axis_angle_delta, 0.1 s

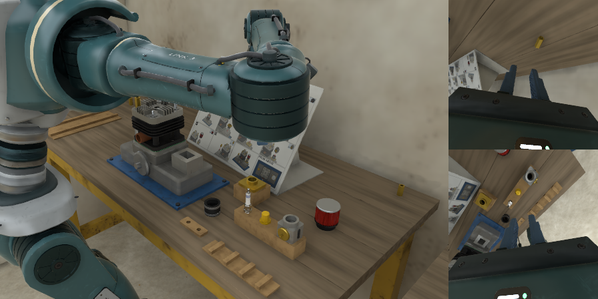R 322 -331 263, 1 0 -100, -60 -80 0, 22. L 564 376 119, 38 -44 -81, 76 66 0, 26. Base. Camera -237 -821 619, 61 65 -46, 73 -69 0

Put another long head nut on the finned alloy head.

right position: 0.0 0.0 0.0
left position: 0.9 2.4 -4.6; rotation: -0.74 -0.67 0.08 6.8; gripper: 3.0
